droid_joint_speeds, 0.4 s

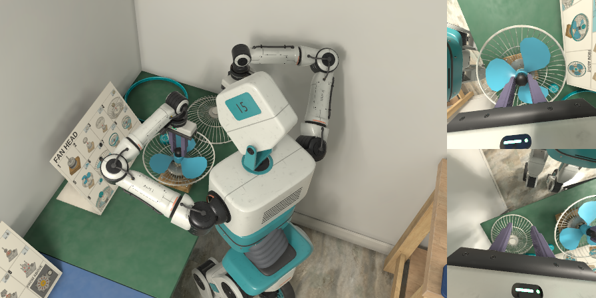R joints 139 40 -111 105 128 -94 57, 388 -181 233, 0 0 -100, -4 100 0, 52. L joints 105 30 -79 107 -72 104 -164, 382 95 168, 0 0 -100, 91 42 0, 34. Torso joints 302. Base. Camera -561 710 1622, 46 -41 -79, -62 -79 5

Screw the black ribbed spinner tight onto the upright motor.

[0.00, 0.00, 0.00, 0.00, 0.00, 0.00, 0.00, 0.59, 0.00, 0.02, 0.01, 0.02, 0.00, -0.02, 0.01, 0.65, 0.000, 0.000, 0.000, 0.000]
